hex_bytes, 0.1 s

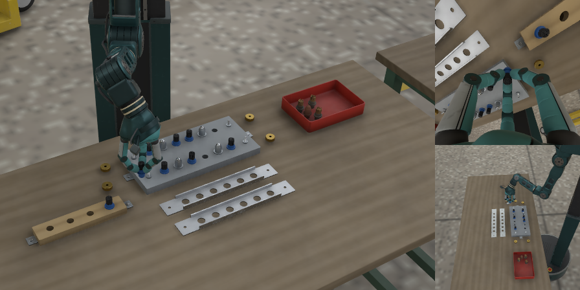R -140 1136 1329, 0 100 0, -85 0 53, 11, tips 0 -14 152, 12 7 152, -11 6 153. Base. Camera 1229, 2 63 78, 100 -4 0

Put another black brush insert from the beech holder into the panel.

7007947FE8037FC71BFFF800800800800800800800800800800800800
